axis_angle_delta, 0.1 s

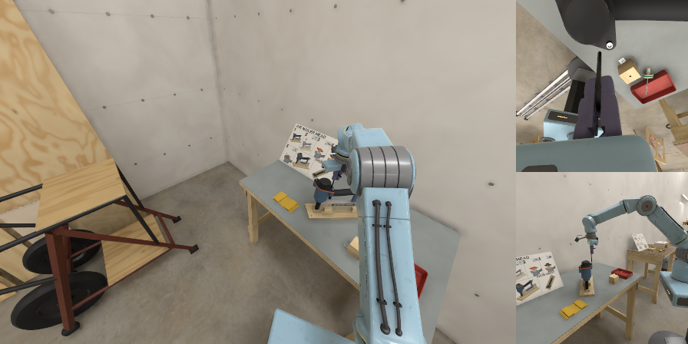R 666 89 1098, -1 0 -100, 54 -84 0, 4. Camera 20 214 1583, 73 27 -63, 34 -94 0

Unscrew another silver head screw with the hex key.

position: 0.8 -0.8 -0.2; rotation: 0.01 -0.02 -1.00 13.1; gripper: 0.0
